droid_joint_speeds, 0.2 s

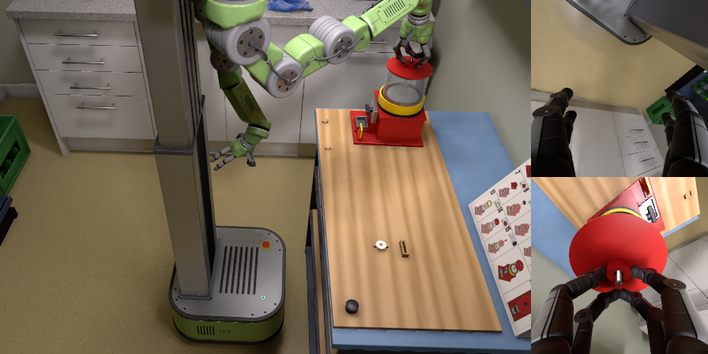R joints -35 38 52 19 44 -116 -73, 582 188 1132, 14 21 -97, -85 52 -1, 28, tips 19 -23 146, 18 21 146, -18 5 145, -18 -6 145. L joints -3 -43 45 24 147 64 -151, -2 257 611, -44 24 -87, -80 -55 25, 126, tips 18 74 147, 18 -74 147, -18 -74 147, -18 74 147. Torso joints 824. Base. Camera 176 -1183 1939, -2 71 -70, 100 4 1

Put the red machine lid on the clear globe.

[-0.02, -0.01, 0.02, 0.00, 0.00, 0.00, 0.02, 0.89, 0.000, 0.000, 0.000, 0.000, 0.000, 0.000, 0.000, 0.000, 0.000, 0.000, 0.000, 0.000, 0.01, 0.00, 0.00, 0.00, 0.00, 0.00, 0.00, 0.00, 0.000, 0.000, 0.000, 0.000, 0.000, 0.000, 0.000, 0.000, 0.000, 0.000, 0.000, 0.000, 0.000, 0.000, 0.000, 0.00]
